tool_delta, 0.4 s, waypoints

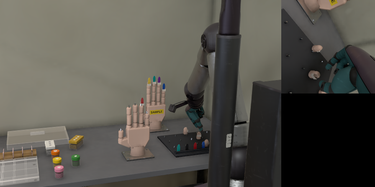R 247 551 1488, 41 90 10, -26 1 97, 16, tips 15 25 125, 16 69 125, 6 43 74, -9 40 66, -21 39 59. Camera 616, 0 27 96, 100 -1 0

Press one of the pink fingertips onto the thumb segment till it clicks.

R500501506500500500499t500500500i500500500m500500500r500500500l500500499
